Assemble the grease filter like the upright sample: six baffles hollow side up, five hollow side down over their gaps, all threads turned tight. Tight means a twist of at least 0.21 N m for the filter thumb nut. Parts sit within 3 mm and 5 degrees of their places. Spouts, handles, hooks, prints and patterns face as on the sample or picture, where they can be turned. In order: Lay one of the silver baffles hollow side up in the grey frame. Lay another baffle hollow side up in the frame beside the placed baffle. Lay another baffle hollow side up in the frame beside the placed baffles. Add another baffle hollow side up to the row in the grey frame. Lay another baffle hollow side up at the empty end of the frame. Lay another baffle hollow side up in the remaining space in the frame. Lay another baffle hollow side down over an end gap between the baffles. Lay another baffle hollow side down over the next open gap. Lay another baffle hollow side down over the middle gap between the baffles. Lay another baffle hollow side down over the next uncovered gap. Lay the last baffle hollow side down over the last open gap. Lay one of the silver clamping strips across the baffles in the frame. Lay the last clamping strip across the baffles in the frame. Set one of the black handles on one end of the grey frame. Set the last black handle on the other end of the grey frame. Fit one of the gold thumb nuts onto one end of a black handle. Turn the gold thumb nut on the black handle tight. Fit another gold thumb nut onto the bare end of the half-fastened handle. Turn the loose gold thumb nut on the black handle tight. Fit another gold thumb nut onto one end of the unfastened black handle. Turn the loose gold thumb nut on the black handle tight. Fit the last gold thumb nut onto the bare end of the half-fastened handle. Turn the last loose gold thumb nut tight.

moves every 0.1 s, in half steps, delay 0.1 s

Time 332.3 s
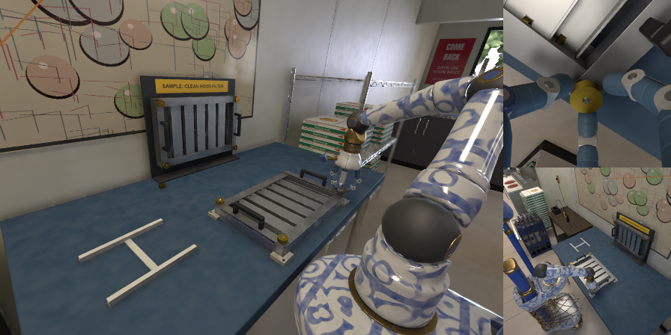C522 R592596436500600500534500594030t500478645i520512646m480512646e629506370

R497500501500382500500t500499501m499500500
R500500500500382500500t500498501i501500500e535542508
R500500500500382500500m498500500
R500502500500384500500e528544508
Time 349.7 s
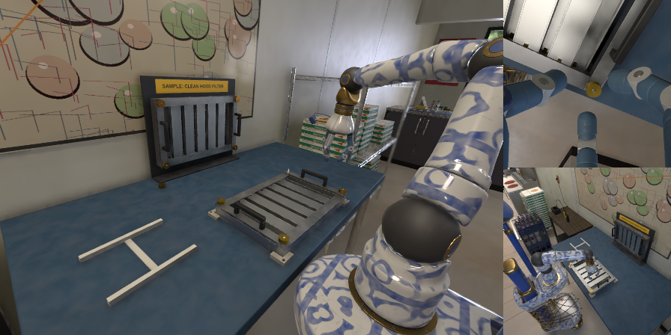C522 R569564436496600507569498572040t500473647i524514646m476514647e611490363

R374498502511484509500e463500534
R372500501511484509500e456502537
R372500501512484507500e454506540
R371500503512484507500
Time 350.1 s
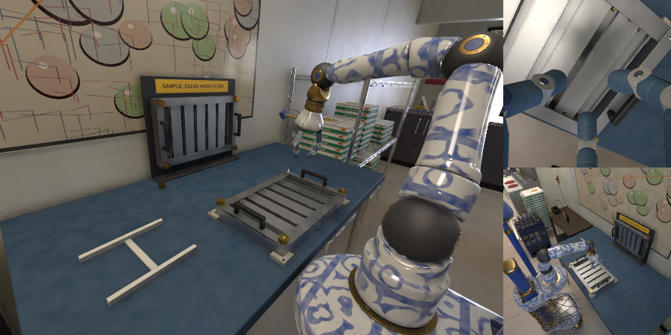C522 R541563437489598514560495580040t500473647i524514646m476514647e602490371

R371502503511484509500
R371502503511484509500
R372502501511484509500e439520545
R372502501511484509500e437524546
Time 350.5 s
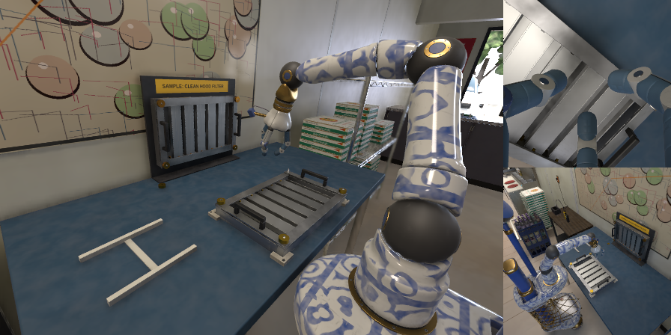C522 R514563437482597519550492586040t500473647i524514646m476514647e588493380

R371502503511484509500e430526541
R371502503512484507500e423528537
R373504504512484507500e421532533
R373504504514484508500e418536527
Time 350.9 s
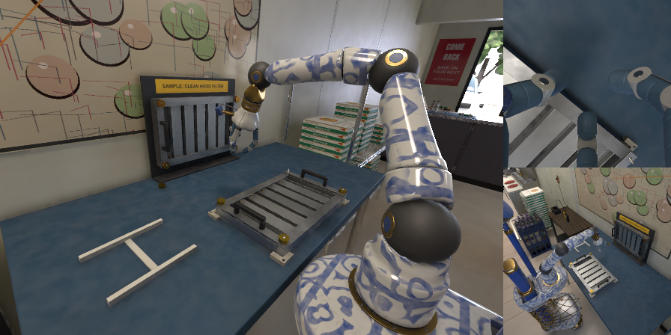C522 R486563438475594524540488591040t500473647i524514646m476514647e572499388

R371504503513484510500e413542524
R374504502511484509500
R376510503512484507500
R382522505512486507500
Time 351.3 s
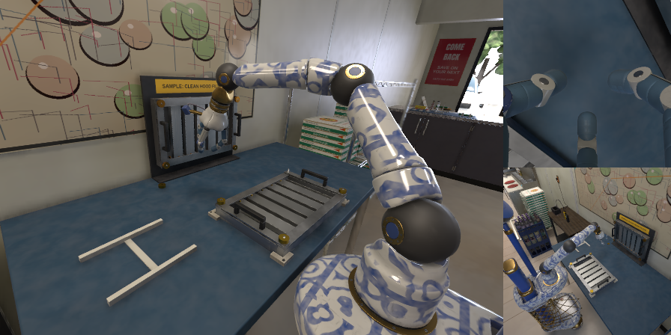C522 R456564439466590527529482594040t500473647i524514646m476514647e552509392

R388534506512486507500
R403550506510488506500
R417564505510490506500
R435574507509492505500e451562503
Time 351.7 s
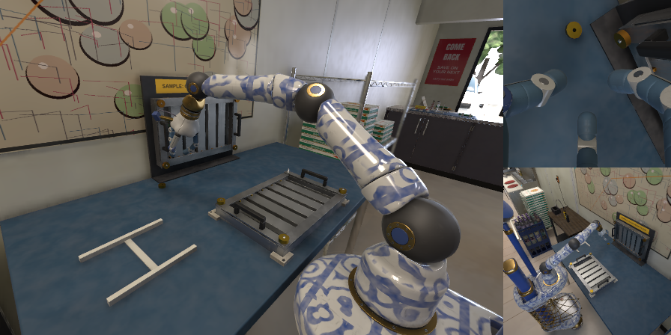C522 R436571440461587529522478595040t500473647i524514646m476514647e534521391

R451582507
R465586507503498502500
R475584506503498502500
R486574503
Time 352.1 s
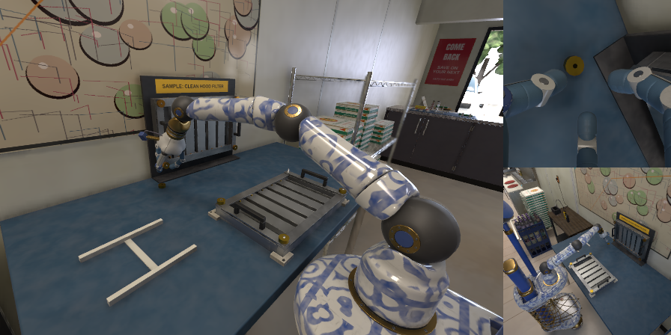C522 R426588441458586531519475595040t500473647i524514646m476514647e527533392

R493558503502498501500
R497532501
R499512502
hold
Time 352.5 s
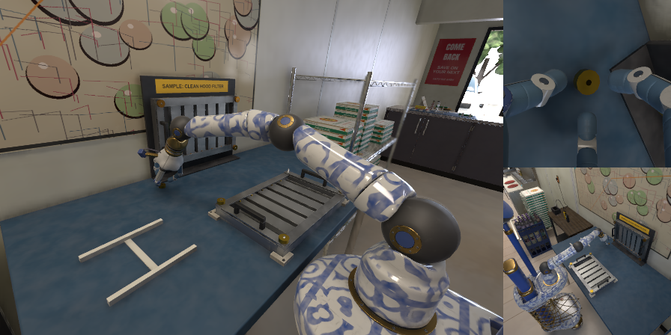C522 R424599441457585531518475595040t500473647i524514646m476514647e526537392

hold
R496508510
R492516521
R488522523
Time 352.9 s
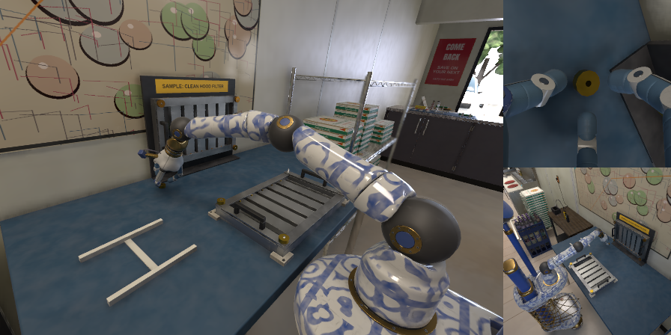C522 R424600443457585531518475595040t500473647i524514646m476514647e524540392

R488522519502500501500
R487520513
R489518510t500503500i498499501m503498500
R492512505t500506500i493496500m508495500
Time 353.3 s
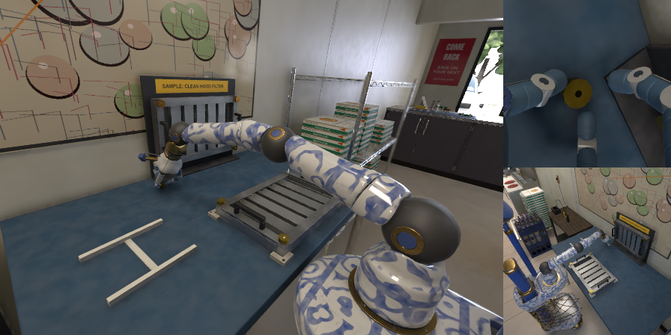C522 R421605447457585531518474595039t500473647i524514647m476514647e520547390

R499506502i491495500m505497500
R503504499t500505500i495497500m505497500
R506506499t500501499i499499499m502498499
Rt500504498i497498498m506495497
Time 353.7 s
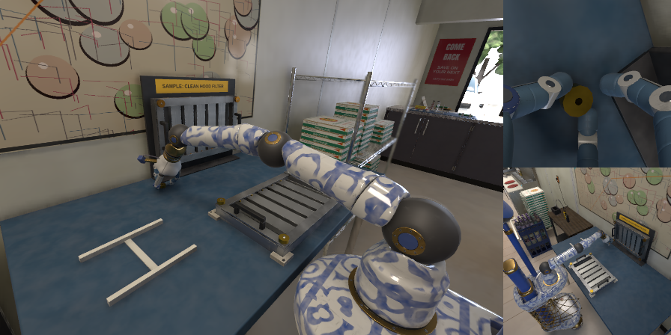C522 R421605447457585531518474595026t500479647i517510647m481512647e520546390

R503504499t500506497i493496496m509492495
Rt500508497i491495495m511491494
hold
R503490499i496498498m509490495
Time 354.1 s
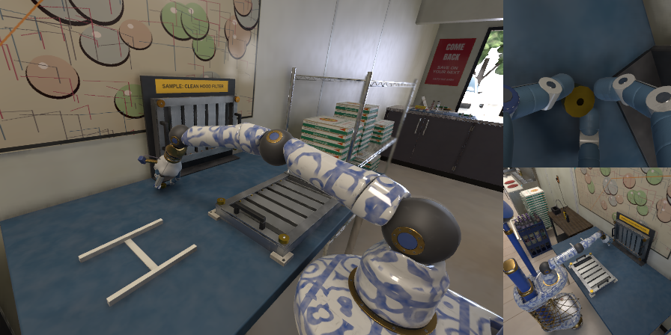C522 R421606447457585531518474595019t500479646i510506642m484513646e520546390

R503478499i499499500m507489495
R502470497i501501501m505490496
R502472497t500505499i505503503m501492499
R501482498t500504499i506503503m500492499
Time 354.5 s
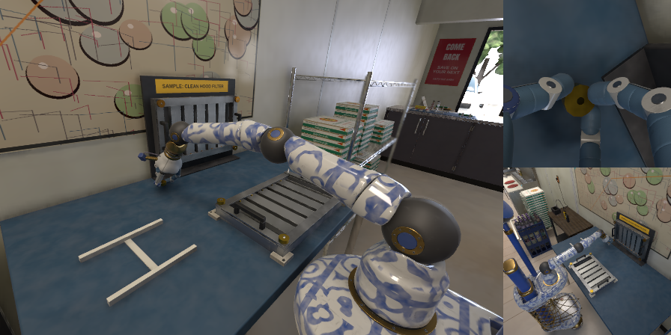C522 R422601446457585531518474595018t500479646i509505642m485513646e521543390

hold
R500498500
hold
R503494499
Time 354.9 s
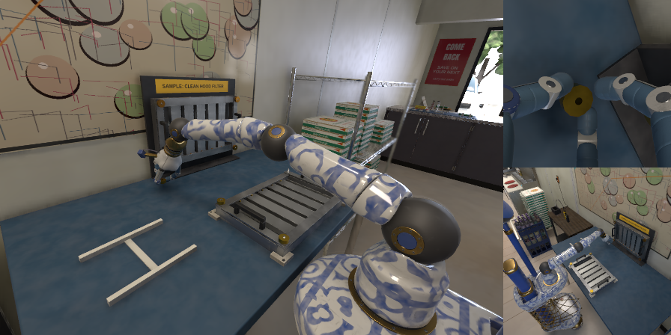C522 R422600446457585531518474595023t500478647i514508644m481511647e521543390

R507472497
R511444493e517468506
R519414488e525452506
R526390485
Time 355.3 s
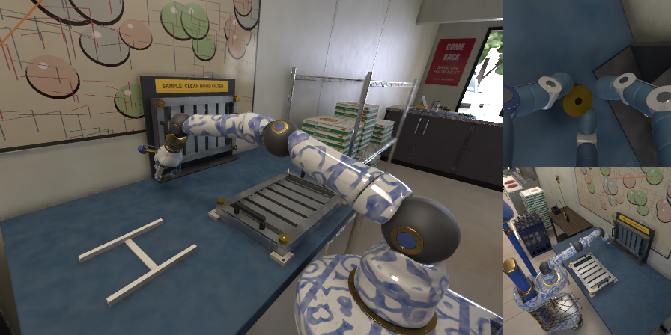C522 R424592445457585531518474595024t500478647i514508645m481511647e525536391

R534382486i499499500m506494497
R544380490498504499500t500506498i498499499m507493496
R560388497498508499500t500507497i496498498m508493495
R575400504500510500500t500508497i496498498m509492495e567432501
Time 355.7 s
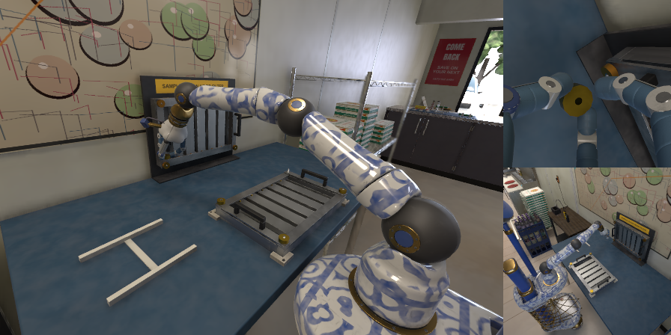C522 R432567442458585532520474594022t500478647i513507644m482511647e534520390

R590418513500512500500t500509496i496498498m509491495
R604434522500514500500m508490495
R613454530497518501500
R619470536497520501500m508489495e594452497
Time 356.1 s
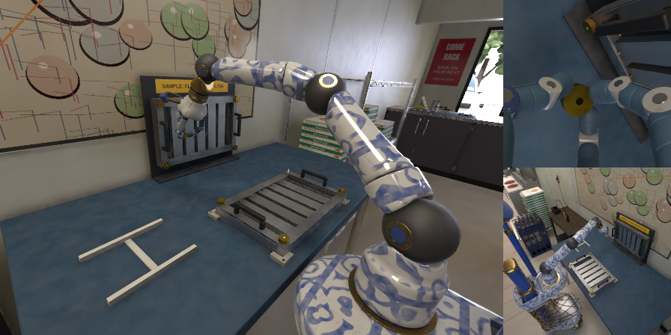C522 R452551445460584537529473592019t500479646i509505642m483512646e552506390

R620486541498520499500e590462495
R620496541498522499500e585466489
R622498542498522499500e580470481
R622498542500522500500e574474480
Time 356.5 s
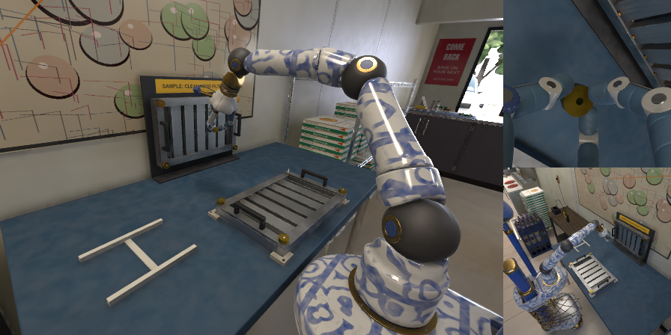C522 R477549454466584542543474586018t500479646i509505642m483512646e571498387

R619500543500520500500
R617500542498520499500
R620500541498522499500t500506498i503502501m504491497
R620502541500522500500t500507497i502501501m505490496e553488479
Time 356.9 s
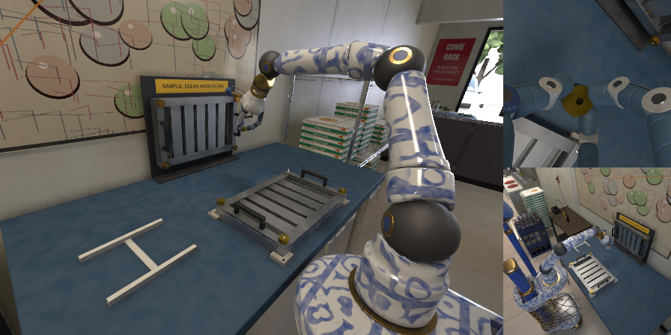C522 R503549463473584546556475579018t500479646i509505642m483512646e584494382

R616508541500520500500t500505498i504503502m502493498e550496484
R610518539500520500500t500504498i504502502m502494498e543498487
R598534535500518500500e536502492
R589548531500516500500e533506497
